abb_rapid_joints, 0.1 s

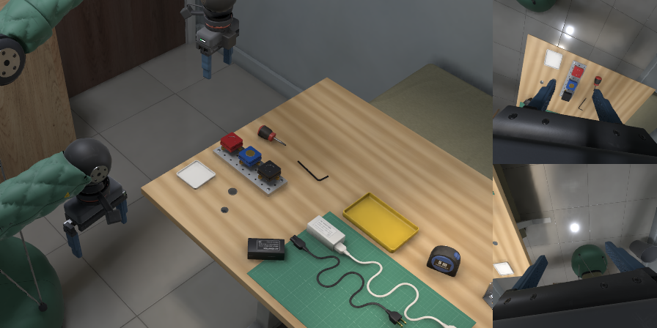R joints 101 24 -85 103 102 -97 80, 700 59 236, 0 0 -100, 0 -100 0, 110. L joints 9 109 5 114 113 -95 27, 554 584 303, -1 0 -100, -5 100 0, 70. Torso joints 511. Camera 1457 -438 1310, -44 56 -70, 77 64 4
T_ROB_R: MoveAbsJ [100.9,23.7,-84.7,102.6,101.7,-97.1,80.1], vmax, fine, tool0;
T_ROB_R: g_MoveTo 110.0;
T_ROB_L: MoveAbsJ [9.0,109.1,4.7,114.2,112.8,-94.6,27.0], vmax, fine, tool0;
T_ROB_L: g_MoveTo 70.0;
Set_torso [511.1];

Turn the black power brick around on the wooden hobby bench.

T_ROB_R: MoveAbsJ [100.9,23.8,-84.6,102.8,101.7,-97.0,80.2], vmax, fine, tool0;
T_ROB_L: MoveAbsJ [0.5,112.1,9.9,113.0,114.1,-89.8,29.1], vmax, fine, tool0;
